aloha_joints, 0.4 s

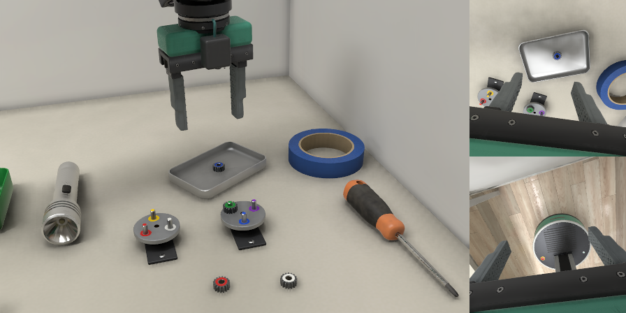R joints 109 11 -88 82 -72 98 -107, 576 40 305, 0 0 -100, 0 -100 0, 110. L joints 29 101 -46 70 104 -78 -103, 369 834 104, 0 0 -100, 97 25 0, 70. Torso joints 568. Camera 308 195 389, 13 87 -48, 99 -16 -3
[0.507, 1.755, -0.798, 1.229, 1.823, -1.360, -1.802, 0.63, 1.899, 0.188, -1.532, 1.426, -1.264, 1.713, -1.876, 1.00, 0.568]

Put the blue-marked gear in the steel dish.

[0.516, 1.787, -0.807, 1.264, 1.844, -1.367, -1.790, 0.63, 1.899, 0.187, -1.532, 1.425, -1.264, 1.713, -1.877, 1.00, 0.568]
